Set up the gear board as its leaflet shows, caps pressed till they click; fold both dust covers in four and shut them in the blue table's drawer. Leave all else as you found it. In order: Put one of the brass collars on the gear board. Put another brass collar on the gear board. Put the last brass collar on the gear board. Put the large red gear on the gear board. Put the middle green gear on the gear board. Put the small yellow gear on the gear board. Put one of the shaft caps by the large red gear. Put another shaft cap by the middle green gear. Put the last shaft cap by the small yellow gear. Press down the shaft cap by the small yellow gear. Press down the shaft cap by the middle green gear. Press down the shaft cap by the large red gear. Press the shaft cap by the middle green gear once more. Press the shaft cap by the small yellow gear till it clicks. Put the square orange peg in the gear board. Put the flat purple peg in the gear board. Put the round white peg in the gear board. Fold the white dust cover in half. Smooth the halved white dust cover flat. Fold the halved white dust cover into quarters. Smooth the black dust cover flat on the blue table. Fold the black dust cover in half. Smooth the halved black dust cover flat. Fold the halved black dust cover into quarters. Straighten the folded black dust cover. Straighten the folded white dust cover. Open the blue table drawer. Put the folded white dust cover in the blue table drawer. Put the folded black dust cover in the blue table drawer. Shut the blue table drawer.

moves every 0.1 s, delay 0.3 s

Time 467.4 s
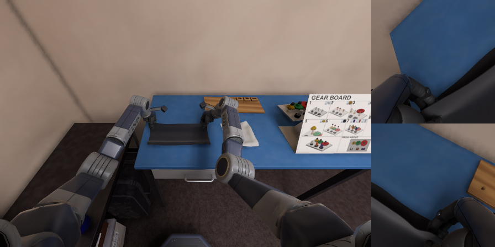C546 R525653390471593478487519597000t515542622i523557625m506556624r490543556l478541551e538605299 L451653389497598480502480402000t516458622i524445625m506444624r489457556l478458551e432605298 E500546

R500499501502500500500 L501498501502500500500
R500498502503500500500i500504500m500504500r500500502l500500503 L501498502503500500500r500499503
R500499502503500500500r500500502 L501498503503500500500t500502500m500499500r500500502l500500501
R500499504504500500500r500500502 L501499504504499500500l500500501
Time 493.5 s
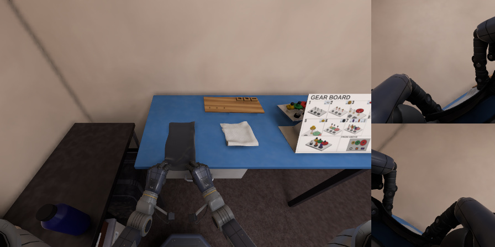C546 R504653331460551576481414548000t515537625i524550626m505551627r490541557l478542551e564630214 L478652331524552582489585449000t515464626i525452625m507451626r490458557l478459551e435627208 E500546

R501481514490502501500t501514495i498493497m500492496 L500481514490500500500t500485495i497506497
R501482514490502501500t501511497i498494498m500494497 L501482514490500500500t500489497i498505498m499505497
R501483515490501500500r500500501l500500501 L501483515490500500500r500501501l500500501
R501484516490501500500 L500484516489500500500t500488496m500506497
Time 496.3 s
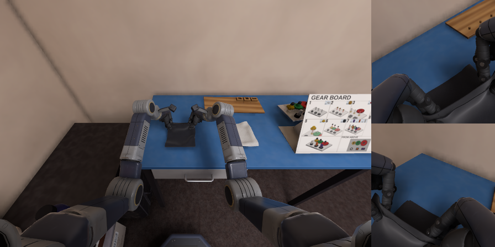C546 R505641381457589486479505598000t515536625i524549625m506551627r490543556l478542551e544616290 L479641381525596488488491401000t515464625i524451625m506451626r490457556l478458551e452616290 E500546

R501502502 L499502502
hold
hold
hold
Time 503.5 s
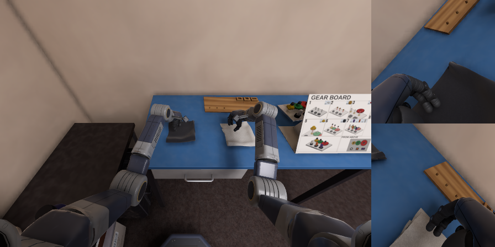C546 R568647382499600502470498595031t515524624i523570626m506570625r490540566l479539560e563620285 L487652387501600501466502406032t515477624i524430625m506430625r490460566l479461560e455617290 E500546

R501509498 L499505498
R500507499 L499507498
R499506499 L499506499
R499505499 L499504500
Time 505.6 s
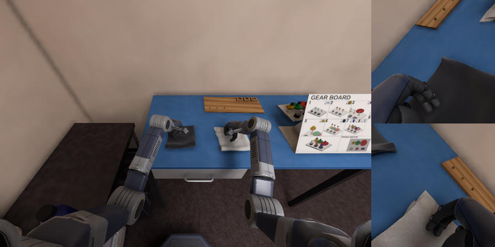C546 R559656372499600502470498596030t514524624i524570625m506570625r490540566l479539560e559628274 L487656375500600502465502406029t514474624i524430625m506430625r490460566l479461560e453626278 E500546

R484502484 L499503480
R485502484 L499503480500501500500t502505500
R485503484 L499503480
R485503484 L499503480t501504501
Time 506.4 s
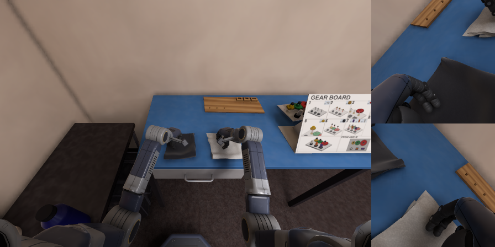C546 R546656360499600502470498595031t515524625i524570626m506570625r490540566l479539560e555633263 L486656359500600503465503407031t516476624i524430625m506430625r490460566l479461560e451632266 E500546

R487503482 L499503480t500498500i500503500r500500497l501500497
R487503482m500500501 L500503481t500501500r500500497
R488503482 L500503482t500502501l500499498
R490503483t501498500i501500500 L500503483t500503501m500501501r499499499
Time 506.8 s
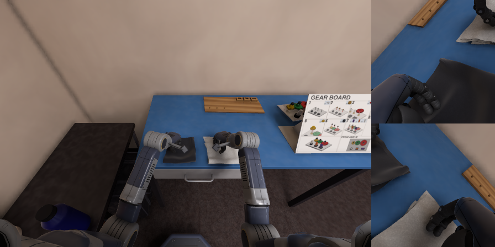C546 R541656353499600502470498595031t515524625i523570626m506570625r490540566l479539560e554634257 L486656352501600503464503407019t515468623i523433625m506435624r490460563l479461556e450634259 E500546

R492503487 L499503487m500500501r499499500l500500501
R494503491 L500503491499501501500r500499501
R497503494t501498500 L500503495i500502500m500501500r500500502l500500502
Rm500500499 Lr500500502
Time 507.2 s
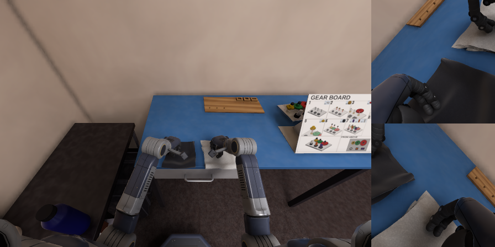C546 R537656348499600502470497595031t515524624i524570626m506570626r490540566l479539560e553635252 L486656346501600503464503407019t515469623i523434625m506435625r490459561l479460555e449635254 E500546

Ll500500501
Lr500500501l500500501
Lr500500501
R500502500 L500502497
R501502503500499500500 L500500497
R503502507500497500500 L500498498r500500501l501501501
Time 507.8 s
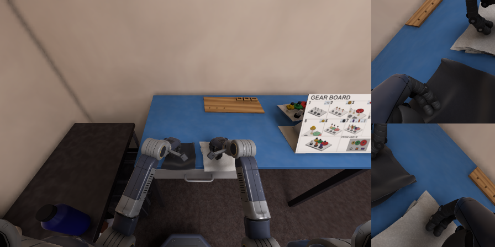C546 R537656346499600502470497595031t515524624i524570626m506570625r490540566l479539560e553636251 L486656345500600503463502407019t515469624i523434626m506436625r490459564l478460557e449635254 E500546

R505502510500495500500m500501501 L500494499
R507502512500492500500t499503500i500498500m500499500 L500490500
R508502513500489500500t499508499i499496499m500497499r500500497l500500498 L500489499t500504500i500496500m500495500r500500501l500500501
R507502512500488500500t499509498i499496499m500497499 L500489499t500505500i500495500m500494500
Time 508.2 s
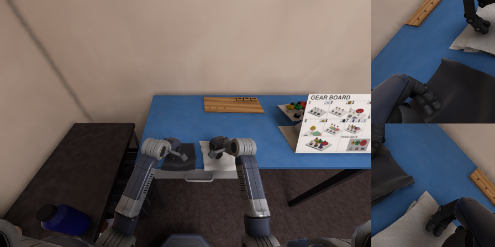C546 R537656349499600502467498594032t516522624i524569625m506570625r490540566l479539560e554635254 L486655345500600502463502407020t515471624i523435625m506436625r490459565l479461558e449635255 E500546

R506502510500488500500t499506499r500500497l501500497 L500488499
R505502508500487500500t499501500i500499500r500500497 L498488499
R505501507500487500500t499499501m500500501l500500498 L496489499
R505501506500487500500t499498501r500501498l500501498 L494490499
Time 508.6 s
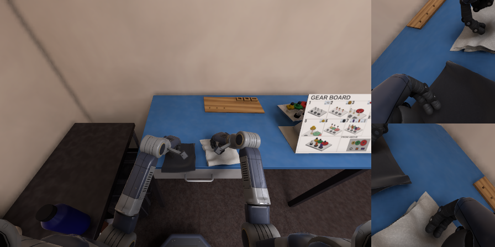C546 R540656354499600502453498588022t516529623i523566624m506567624r490540564l479539558e555633261 L486650345500600502463502407028t515475624i523432625m506431625r490459566l479461559e450634256 E500546

R505502506500487500500r500501500l500501499 L493492499
R504502505500488500500l500500501 L492492499
R504502504500488500500r500500502 L491492499
R504502503500487500500l500500502 L490493499
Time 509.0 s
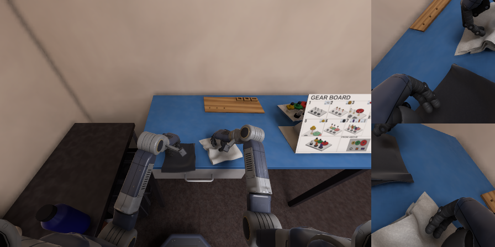C546 R542656358498600501436498577023t516528624i523565625m506566625r490540561l479540555e557631268 L484646345500600502463502407030t515476624i523431625m506430625r490459566l479461559e450634258 E500546

R504502503500487500500r500500502 L490495499
R504502502500487500500 L490495499500499500500
R504502502500487500500 L490495499
R504502502501487500500l501499501 L490496499501498500500
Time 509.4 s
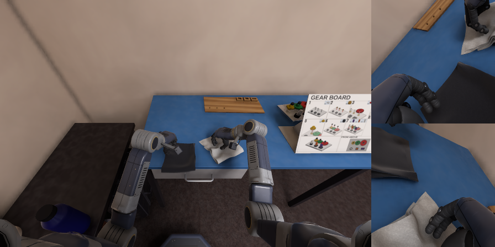C546 R543656360498600501423498564023t516528624i523565625m506566625r490541563l478540557e560628274 L480643344500600502463502407030t515476624i523431625m506430625r490459566l479461559e449634258 E500546

R504502501500487500500r500500501 L489497499501497500500
R504502501500487500500 L489497499501496499500
R504502501500487500500 L489497499501496499500
R503502500500487500500 L489498499501496500500
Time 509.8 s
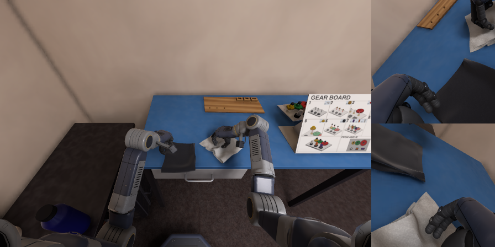C546 R545656361498600501412498548023t517528624i523565625m506566625r490541564l479539558e562625279 L476641344500600503466503406030t515476624i523431625m506430625r490459566l479461559e449634257 E500546

R503502500500487500500 L489498499501496500500
R504502499500487500500 L489498499501496500500
R504502499500487499500 L489499500502496500500
R503502499500488499500t499498500 L490499500502496500500
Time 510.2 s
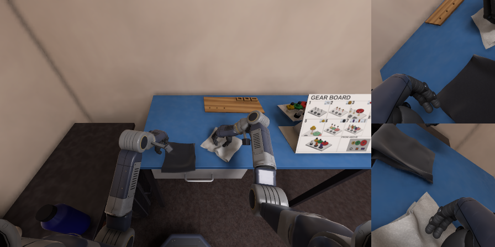C546 R546656362498600501404498528022t517528624i523565625m506566625r490541565l479539558e564621284 L470640344501600505472505404030t515476624i523431625m506430625r490459566l479461559e448635256 E500546

R502502499500489500500 L492499499501496499500
R502502499500491500500 L495499499
R502502498500494500500 L497500499500499500500
L498500499
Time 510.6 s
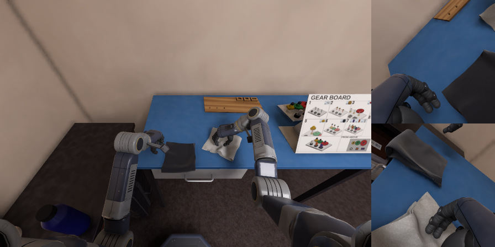C546 R547656362498600501401498512023t516528624i523565625m506567625r490541565l479539558e566617288 L466640344501600507477507403030t515476624i523431625m506430625r490459566l479461559e448635254 E500546

Ri500500501
hold
hold
hold
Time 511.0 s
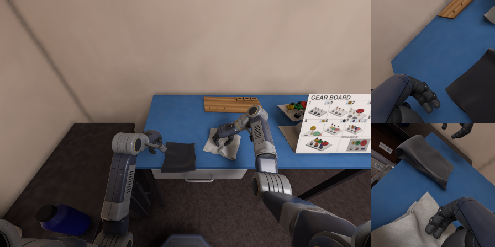C546 R548656362498600501400498505023t516528624i523565625m506567625r490541565l479539558e566616290 L465640344501600507479507402030t515476624i523431625m506430625r490459566l479461559e448635253 E500546

hold
L500500500
L501500501
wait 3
R500500498
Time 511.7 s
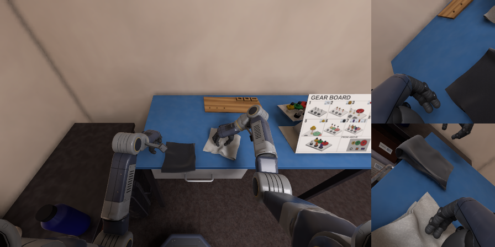C546 R548656362498600501400498505023t516528624i523565625m506567625r490541565l479539558e566616290 L465640345501600507479507402030t515476624i523431625m506430625r490459566l479461559e448635254 E500546

R500497498
R500491499
R500485499500502500500
R500482499500504500500t499497501i501505500m500503501r500500501l500500501
R500483499500507500500m500503500
R500487499500512500500i500503500l500500501
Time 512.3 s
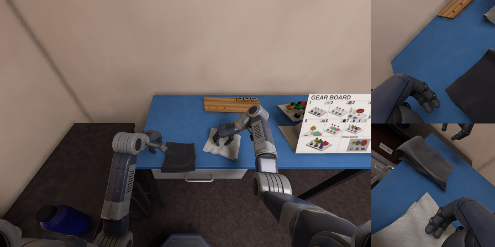C546 R548653361498600501400498506024t516527624i523565626m506567625r490541565l479539558e566616289 L465640344501600507479507402030t515476624i523431625m506430625r490459566l479461559e448635253 E500546

R500491500500517500500
R501494501500518500500
R500495500500518500500
R500496500500519500500
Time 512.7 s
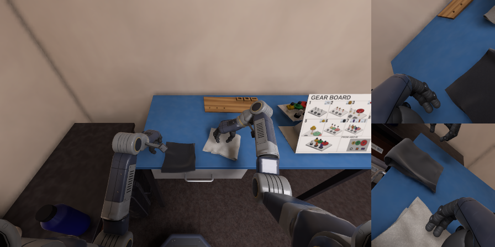C546 R548647361498600501402498520031t515524625i524570626m506569625r490540566l479539559e565619287 L465640344501600507479507402030t515476624i523431625m506430625r490459566l479461559e448635254 E500546

R500497501500519500500
R500497501500518500500
R500498501500518500500
R501498500500519500500
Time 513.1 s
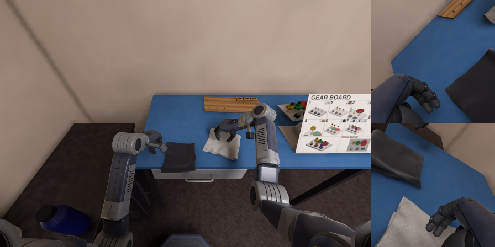C546 R548645362498600501414498550031t515523625i523570626m506570625r490540566l479539559e563623282 L465640344501600507479507402030t515476624i523431625m506430625r490459566l479461559e448635254 E500546

R501498500500519500500
R500498500500518500500
R500499501500518500500
R501499501501518500500
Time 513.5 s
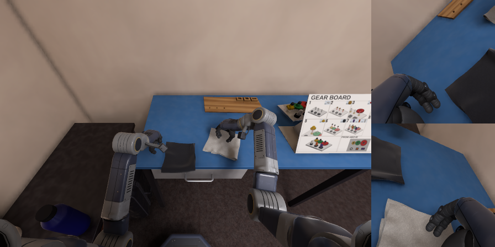C546 R549644363499600501429498570031t515523625i523570626m506570625r490540566l479539559e561626277 L465640344501600507479507402030t515476624i523431625m506430625r490459566l479461559e448635254 E500546

R500499500501518500500
R500499500500518499500
R500500500500519499500
R500499500500519500500
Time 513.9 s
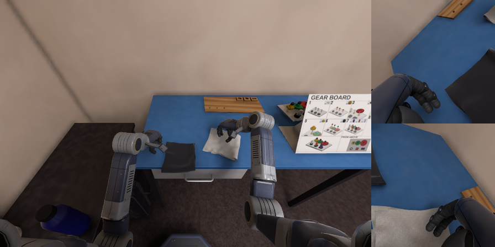C546 R549644364498600502451498587031t515523625i523570626m506570625r490540566l479539559e558629273 L465640344501600507479507402030t515476624i523431625m506430625r490459566l479461559e448635254 E500546

R500499500500518500500
R501499500500518500500
R500500500500518500500
R500500500500519500500
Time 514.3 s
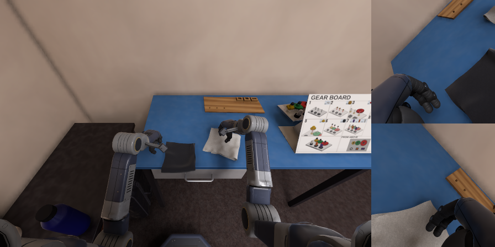C546 R549644364499600502478498597031t515523625i523570626m506570625r490540566l479539559e555630270 L465640344501600507479507402030t515476624i523431625m506430625r490459566l479461559e448635254 E500546

R500500500500519500500
R500499500500518500500
R501499500500518500500
R500499500500518500500
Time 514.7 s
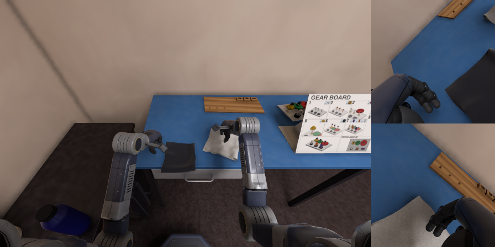C546 R550644365500600502510498600031t515523625i523570626m506570625r490540566l479539559e553630269 L465640344501600507479507402030t515476624i523431625m506430625r490459566l479461559e448635254 E500546

R500500500500519499500
R500500499500519499500
R500499499500518500500
R501499500500518500500
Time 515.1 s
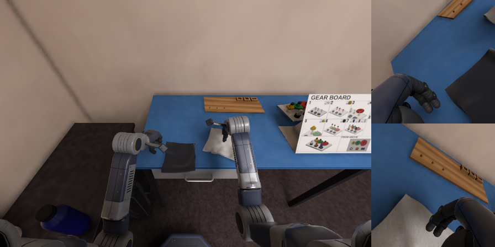C546 R550644365500600502533498594031t515523625i523570626m506570625r490540566l479539559e551630271 L465640344501600507479507402030t515476624i523431625m506430625r490459566l479461559e448635254 E500546

R501500500500519500500
R500501500500519500500
R500501500500518500500
R500501499500518500500
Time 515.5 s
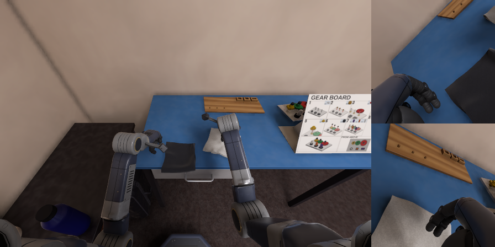C546 R550644365501600502559498581031t515523625i523570626m506570625r490540566l479539559e548628274 L465640344501600507479507402030t515476624i523431625m506430625r490459566l479461559e448635254 E500546

R501502499500518500500
R500502500500518500500
R500503499500519500500
R500503499500519500500
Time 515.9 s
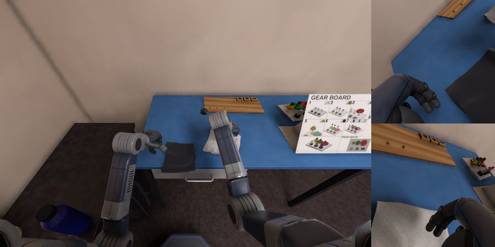C546 R550645365501600502581498559031t515523625i523570626m506570625r490540566l479539559e545626278 L465640344501600507479507402030t515476624i523431625m506430625r490459566l479461559e448635254 E500546

R501503500500518500500
R501502499500517500500
R500502499500516500500
R500502499500512500500
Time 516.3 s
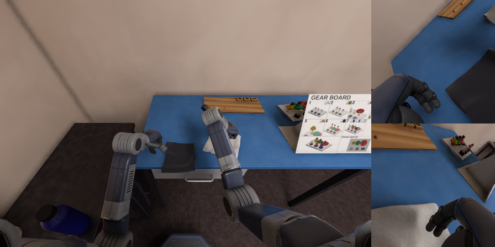C546 R550647366501600501593498536031t515523625i523570626m506570625r490540566l479539559e541622283 L465640344501600507479507402030t515476624i523431625m506430625r490459566l479461559e448635254 E500546

R500501499499508500500
hold
hold
hold
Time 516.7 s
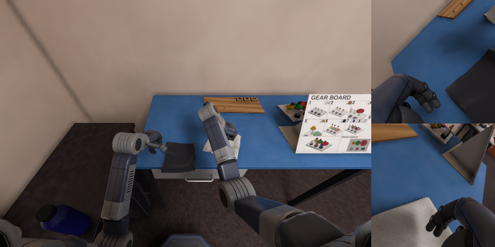C546 R550648366502600501599498516031t515523625i523570626m506570625r490540566l479539559e539618287 L465640344501600507479507402030t515476624i523431625m506430625r490459566l479461559e448635254 E500546

hold
hold
R501500501
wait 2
R500500499
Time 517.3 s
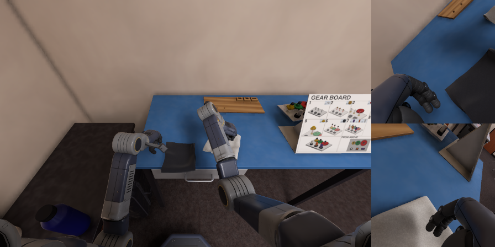C546 R550648366502600500599498514031t515523625i523570626m506570625r490540566l479539559e539618287 L465640344501600507479507402030t515476624i523431625m506430625r490459566l479461559e448635254 E500546

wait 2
R500503498
R499508497
R499511497
R500512499
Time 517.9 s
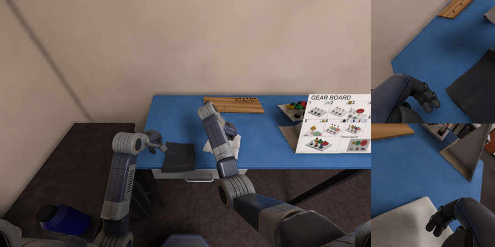C546 R551648366502600500599498514031t515523625i523570626m506570625r490540566l479539559e539618287 L465640344501600507479507402030t515476624i523431625m506430625r490459566l479461559e448635254 E500546

R500511499
R500508499
R500505499
R500504499
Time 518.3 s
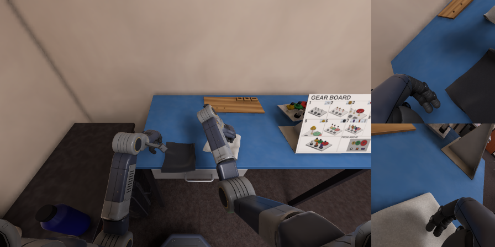C546 R550653366502600500599498514031t515523625i523570626m506570625r490540566l479539559e539619286 L465640344501600507479507402030t515476624i523431625m506430625r490459566l479461559e448635254 E500546

hold
R500503498t500500499
R501503499500498499500
R501502499500496499500t501500500
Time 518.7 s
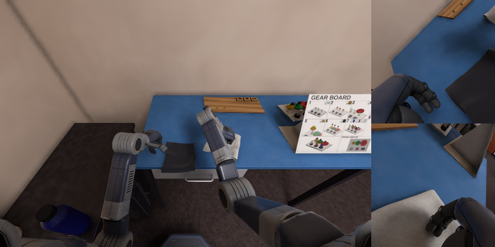C546 R550655366502600500599498514031t515524625i523570626m506570625r490540566l479539559e539619286 L465640344501600507479507402030t515476624i523431625m506430625r490459566l479461559e448635254 E500546

R500502498500492500500t501500500
R500502498500488500500
R500502498500486500500
R500502498500486500500
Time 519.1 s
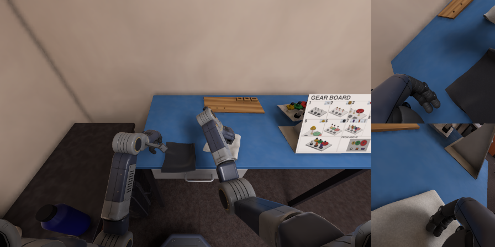C546 R550655366502600501598498519031t515524624i523570626m506570625r490540566l479539559e540621284 L465640344501600507479507402030t515476624i523431625m506430625r490459566l479461559e448635254 E500546

R500502498500486499500t498498501
R500502498500486499500
R500502497500485500500t497498501
R500502497500485500500
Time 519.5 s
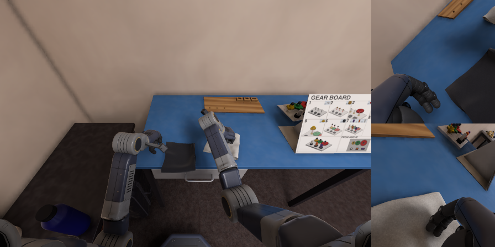C546 R550656366502600501593498538030t517525624i523570626m506570625r490540566l479539559e542625280 L465640344501600507479507402030t515476624i523431625m506430625r490459566l479461559e448635254 E500546

R500502497499485499500t497497500
R500502497499486499500t497497500
R500502496500486500500
R500502496500485500500
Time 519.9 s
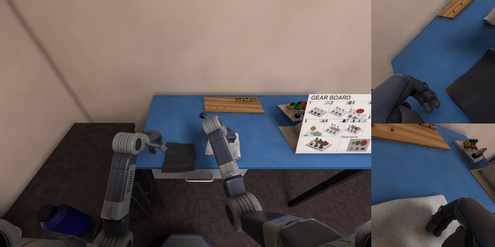C546 R550655366501600502582498557030t516525624i523570626m506570625r490540566l479539559e545627275 L465640345501600507479507402030t515476624i523431625m506430625r490459566l479461559e448635254 E500546

R499502496500485500500
R499502496500485500500
R499502496500485500500t498497501
R499502495500486499500
